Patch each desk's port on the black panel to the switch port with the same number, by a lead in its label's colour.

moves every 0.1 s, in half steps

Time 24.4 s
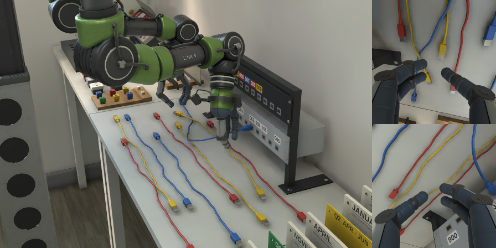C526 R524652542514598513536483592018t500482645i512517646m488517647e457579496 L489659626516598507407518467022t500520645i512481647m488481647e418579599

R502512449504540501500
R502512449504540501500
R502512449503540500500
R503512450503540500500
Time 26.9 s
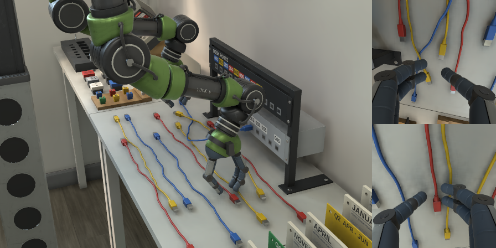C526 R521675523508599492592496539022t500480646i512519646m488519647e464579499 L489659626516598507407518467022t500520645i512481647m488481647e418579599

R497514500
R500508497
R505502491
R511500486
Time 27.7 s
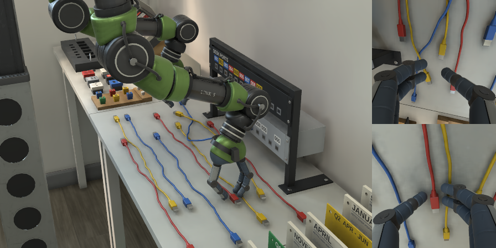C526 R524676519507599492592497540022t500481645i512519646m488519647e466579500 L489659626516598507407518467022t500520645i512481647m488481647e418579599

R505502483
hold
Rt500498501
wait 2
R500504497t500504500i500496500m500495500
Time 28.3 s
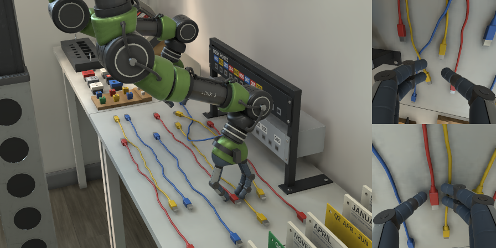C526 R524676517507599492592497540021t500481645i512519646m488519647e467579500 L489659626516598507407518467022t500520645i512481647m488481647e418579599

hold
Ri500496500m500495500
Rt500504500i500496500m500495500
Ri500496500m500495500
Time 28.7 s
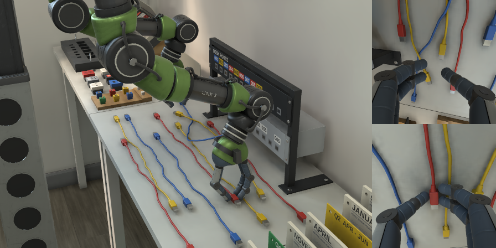C526 R525676517507599492592497540014t500484645i512515646m488514647e467579500 L489659626516598507407518467022t500520645i512481647m488481647e418579599

R497504500t500504501i500496501m500495500
Rt500498500i500496500m500500499
R497504500i500495500m500501499
Rt500502499i500499499m500497499
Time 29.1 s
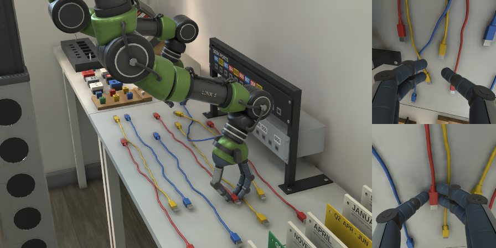C526 R525676517508599492592496540012t500483645i512512647m488513646e467579500 L489659626516598507407518467022t500520645i512481647m488481647e418579599

R496500499t500510497i500495498m500491498
R494480500500498500500t500517493i500490496m500486495
R496456504500492497500t500520491i500486494m500484493
R496444513501480496500m500484493
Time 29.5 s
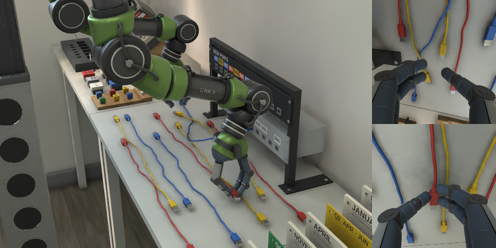C526 R525672518508599492590496542007t500487644i512511646m488512647e465579499 L489659626516598507407518467022t500520645i512481647m488481647e418579599

R492450520503468494500i500486494
R493458527503460494500
R495462528503456494500
R496464530503456494500
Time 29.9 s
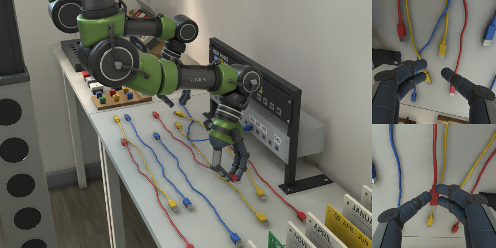C526 R524665522513599496579492560007t500488644i512511646m488512647e459579497 L489659626516598507407518467022t500520645i512481647m488481647e418579599

R495466528501456496500
R493466530503456497500
R493466530503456497500
R495468531503456497500
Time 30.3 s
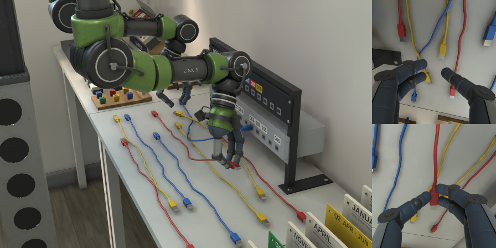C526 R523658528515599502557489582007t500488644i512511646m488512647e455579495 L489659626516598507407518467022t500520645i512481647m488481647e418579599

R499472533501456499500
R499478535500456500500
R502484538500456500500
R505488541500456500500
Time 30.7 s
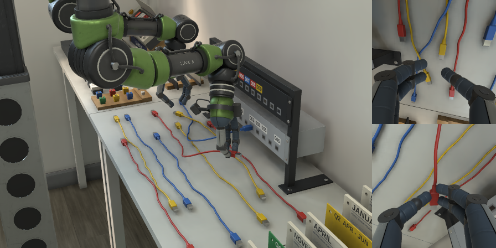C526 R523654535514599507532489594007t500488644i512511646m488512647e455579494 L489659626516598507407518467022t500520645i512481647m488481647e418579599

R506494542501454501500
R506498545501454501500
R506502545503456500500
R506502545503456500500
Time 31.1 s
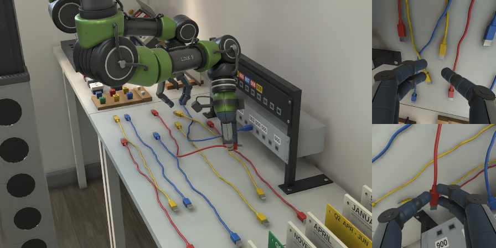C526 R525654543511599511505488599007t500488644i512511646m488512647e457579496 L489659626516598507407518467022t500520645i512481647m488481647e418579599

R506502545503456500500
R508502544503456500500
R509504545504456499500
R512504545506456500500
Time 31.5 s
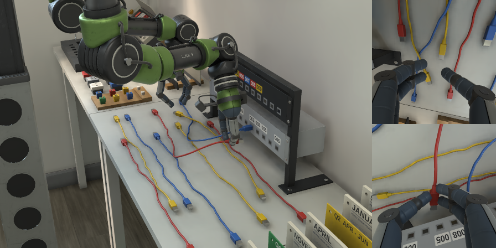C526 R526655552507599516477486596007t500488644i512511646m488512647e459579499 L489659626516598507407518467022t500520645i512481647m488481647e418579599

R518504545503458500500
R532504542503468500500
R540506536503478500500
R536504523
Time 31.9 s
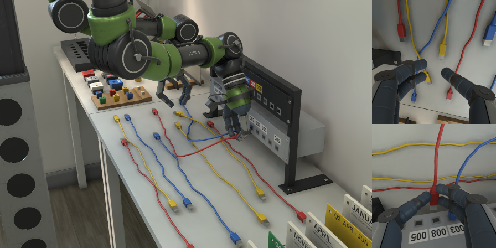C526 R532656559504598518459485590007t500488644i512511646m488512647e464579503 L489659626516598507407518467022t500520645i512481647m488481647e418579599

hold
hold
hold
hold
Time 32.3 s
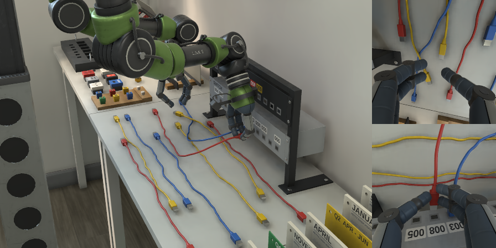C526 R534656560504598519459484590007t500488644i512511646m488512647e466578505 L489659626516598507407518467022t500520645i512481647m488481647e418579599

hold
R503498500497494500500 L500520489502502507500
R509496503497490500500 L502540477503502514500
R513496504497486500500 L505558469505502521500
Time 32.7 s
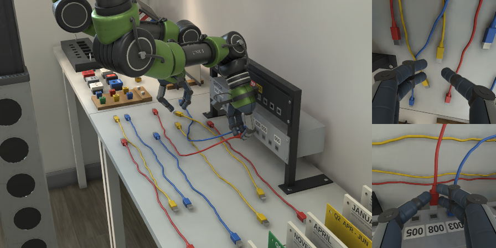C526 R534656560503598518455486588007t500488644i512511646m488512647e466578506 L489664624511599509406513468022t500520645i512481647m488481647e420579600

R516496504499488499500 L506562467505502521500
R517498503499490499500 L504558473503500517500
R517498505 L501548482502500510500
R517498505 L497536492500500506500
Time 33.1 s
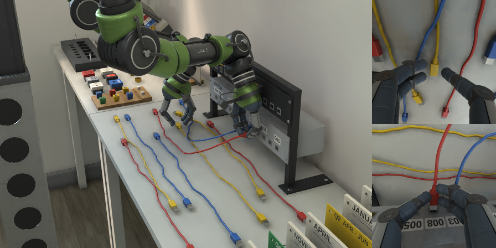C526 R538656561502599517450486586007t500488644i512511646m488512647e468578507 L490674620501599511405504469022t500520645i512481647m488481647e431578602

R516498507 L497526497
R519498507
R520498508 L499506499
R524498509 Lt500500501
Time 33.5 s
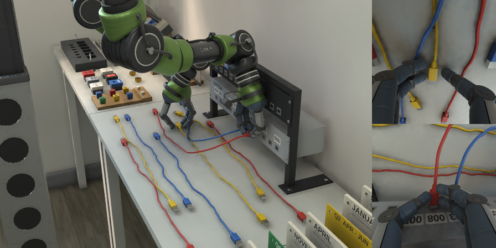C526 R540656562502599516450487586007t500488644i512511646m488512647e470577509 L490676619500599510405504469022t500520645i512481646m488481647e433577602

R526498511
R524498509
R521498510
Lt500502501
hold
R510498504
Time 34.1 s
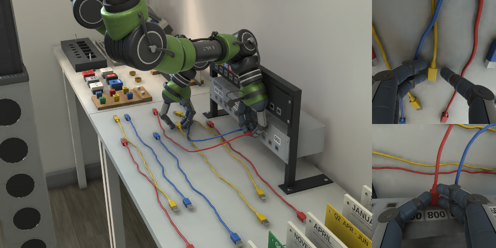C526 R541656562501599516450487586007t500488644i512512646m488512647e472577511 L490676619500599510405504469021t500519645i512481647m488481647e434577602

R503498503 Lt500503501
R497500500
R493500499
R493500499
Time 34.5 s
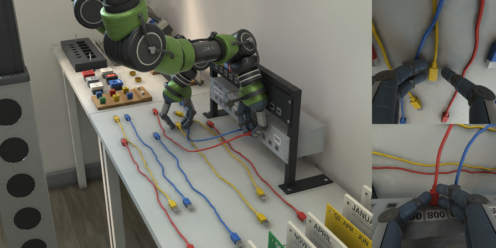C526 R541655562502599517450486586007t500488644i512512646m488512647e471577510 L490676620500599510405503469022t500520645i512481646m488481647e434577602

Lt500502501
hold
hold
Rt500515494i500488495m500486494 Lt500496500i500505500m500505500
R497500500t500507498i500495498m500493497 L499506496
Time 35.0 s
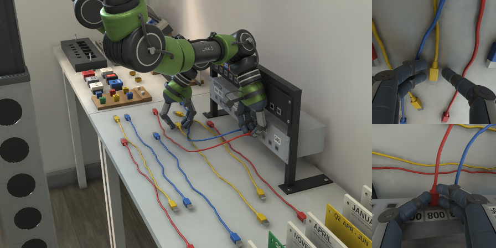C526 R541655562503599517450487586007t500488644i512511646m488512647e471577510 L490676620500599510405503469023t500521645i512482646m488481647e434577602

Rt500498501i500503500m500502499 Lt500495500m500505500
R496496499t500495501i500506501m500505500 L499506499t500496500i500505500m500505500
R489478495t500494501m500505500 Lt500496500i500504500m500505500
R477460486501502501500t500495501m500504500 Lt500496500i500504500m500505500
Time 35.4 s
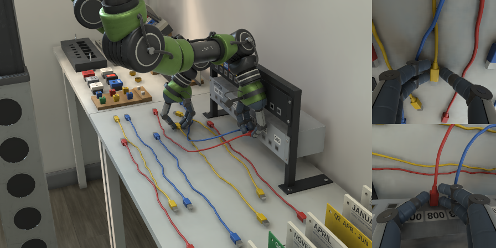C526 R540654562502599517450487586015t500483645i512516647m488516647e470577509 L490676619500599510405503469012t500517645i512487646m488487647e434577602

R454458464504510501500t500498500m500501500 Lt500501500i500504500m500500499
R432468438506516503500 Li500504500m500500499
R429478412507522504500t500501500 Li500502500
R440482398507524504500 L496502499t500493498i500503499m500507498
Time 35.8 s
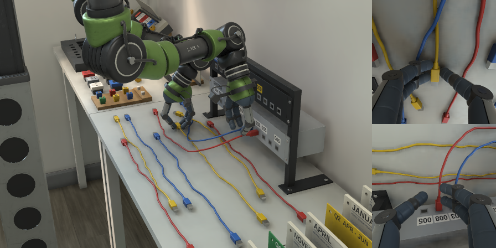C526 R531648553503598520458483589019t500481645i512517647m488517647e459579498 L490676619500600510405503469012t500518645i512490646m488488646e434577602

R461486388507526504500 L497480497501502499500t500485495i500508497m500512496
R478488384509524503500 L498458493501508496500t500480492i500512495m500516494
R491488383509524503500 L505446486503520491500i500513494
R496486383509522503500 L508450477503530491500
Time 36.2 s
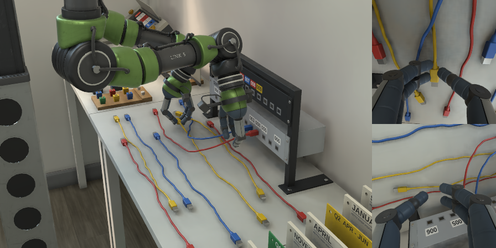C526 R526646532504597525472477593018t500482646i512517647m488517647e446579489 L491671618503599511404506474007t500514644i512490646m488489647e429578601

R498486381507522501500 L512456470504538490500m500516493
R499488385507522501500 L514462469503542491500
R499490397504520501500 L515464467503544491500
R498492415504518501500 L516466469501544493500
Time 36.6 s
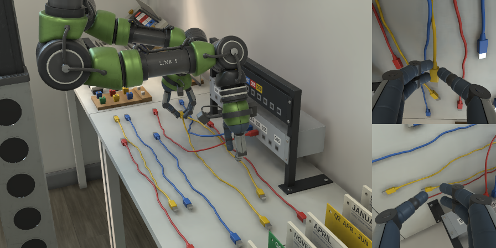C526 R526643512506595529486472595018t500482646i512517647m488517647e437577490 L493663613511599511401512499007t500513644i512490646m488489647e423579599

R499494446 L515466467501544493500
L514468469501544496500
L516470469501544496500
L519472466500544497500
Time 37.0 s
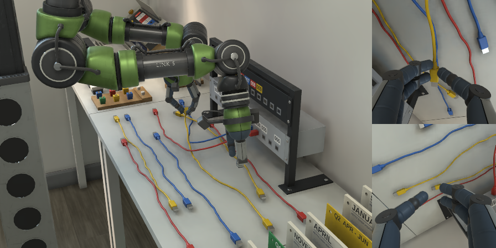C526 R526643505507595530490471595018t500482646i512517647m488517647e436577492 L496658608517598508404514523007t500513644i512490646m488489647e420579598

L522478466500544497500
L523482464501544499500
L528488463501544501500
L530492460500544503500
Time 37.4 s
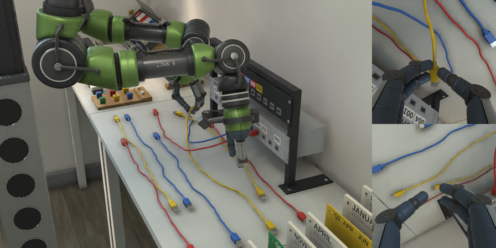C526 R526643505507595530490471595018t500482646i512517647m488517647e436577492 L501654601519598503415515551007t500513644i512490646m488489647e421579598

L533496460500544503500
L535500461500544503500
L536502460500544503500
L535504458499544501500
